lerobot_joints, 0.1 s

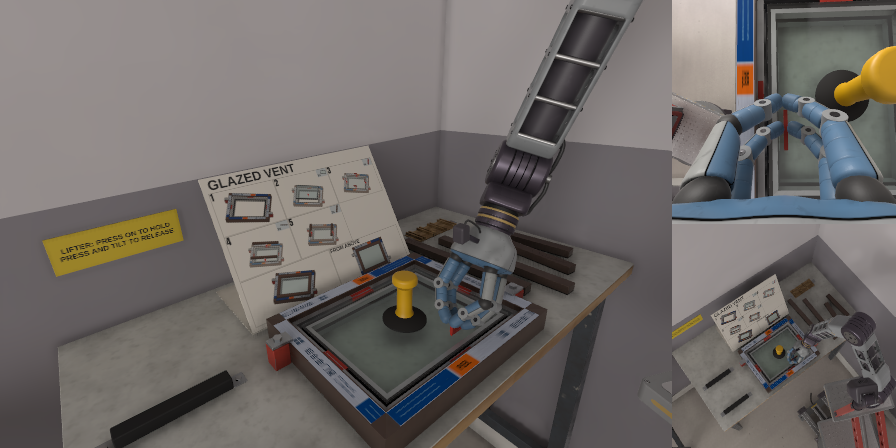R joints -35 30 131 70 34 -54, 543 355 64, -22 48 -85, 91 42 0, 0, tips 19 -8 146, 18 5 146, -18 10 146, -18 -7 147. Torso joints 445. Base. Camera 107 625 429, 91 -18 -37, -21 -97 -6
{"j1.pos": -35.2, "j2.pos": 30.3, "j3.pos": 130.8, "j4.pos": 70.1, "j5.pos": 33.5, "j6.pos": -54.2, "grip.pos": 0, "thumb_x.pos": 18.8, "thumb_y.pos": -7.7, "thumb_z.pos": 146.1, "index_x.pos": 18.4, "index_y.pos": 5.2, "index_z.pos": 145.9, "middle_x.pos": -18.4, "middle_y.pos": 10.4, "middle_z.pos": 146.5, "ring_x.pos": -18.4, "ring_y.pos": -6.9, "ring_z.pos": 146.5, "t1.pos": 444.9, "forward.pos": 0.0, "left.pos": 0.0, "turn_left.pos": 0.0}

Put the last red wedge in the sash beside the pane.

{"j1.pos": -35.1, "j2.pos": 31.2, "j3.pos": 130.6, "j4.pos": 71.1, "j5.pos": 33.3, "j6.pos": -55.5, "grip.pos": 0, "thumb_x.pos": 18.8, "thumb_y.pos": -6.1, "thumb_z.pos": 144.8, "index_x.pos": 18.4, "index_y.pos": 1.7, "index_z.pos": 144.5, "middle_x.pos": -18.4, "middle_y.pos": 4.9, "middle_z.pos": 144.3, "ring_x.pos": -18.4, "ring_y.pos": -1.6, "ring_z.pos": 144.4, "t1.pos": 444.9, "forward.pos": 0.3, "left.pos": 0.0, "turn_left.pos": 0.0}
